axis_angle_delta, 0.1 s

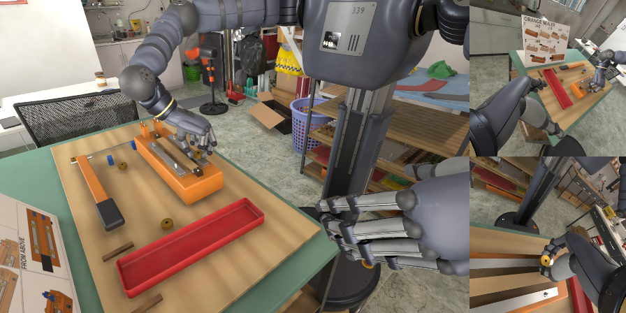R 498 -132 98, -1 0 -100, -87 49 1, 19, tips 15 29 125, 24 63 125, 6 62 125, -10 43 56, -22 42 51. L 517 297 255, -36 -74 -57, -93 31 18, 96, tips 15 12 123, 21 -106 124, 4 -106 125, -13 -107 122, -28 -104 102. Base. Camera 766 371 441, -51 -67 -54, -78 63 -3

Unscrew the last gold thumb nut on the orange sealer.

right position: -0.1 0.0 0.0; rotation: -0.07 -0.17 -0.98 3.8; gripper: 1.7; ring: 0.0 0.0 0.0; little: 0.0 0.0 0.0
left position: 0.0 0.0 0.0
base: 0.0 0.0 0.0
